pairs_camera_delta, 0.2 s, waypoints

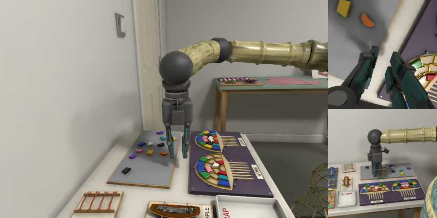R 42 116 574, 5 96 29, 100 -4 -4, 24. Camera 338, -4 -96 -29

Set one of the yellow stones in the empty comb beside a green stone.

position x=-50 y=+0 z=+33 rotation rx=+0.1 ry=+5.1 rz=+2.0
